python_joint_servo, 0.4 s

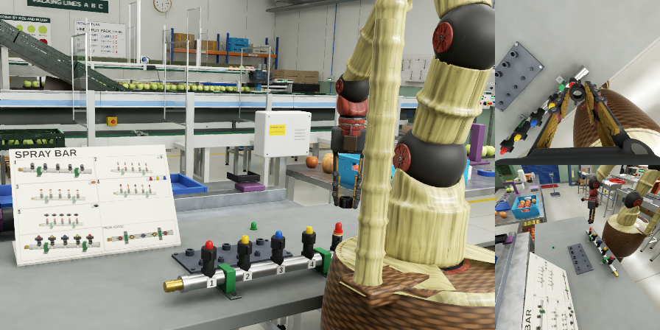R joints 14 -19 34 126 -1 38 -151, 341 -81 1036, 0 -2 -100, -66 -75 1, 32. Torso joints 263. Base. Camera -601 763 1337, 85 -50 -18, -50 -87 4
arm.servo_j([0.245, -0.332, 0.601, 2.196, -0.022, 0.669, -2.644])
arm.gripper.move(0.032)
torso.move(0.263)
base.move(0.000, 0.000, 0.000)

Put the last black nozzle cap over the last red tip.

arm.servo_j([0.186, -0.350, 0.616, 2.234, 0.003, 0.644, -2.833])
arm.gripper.move(0.000)
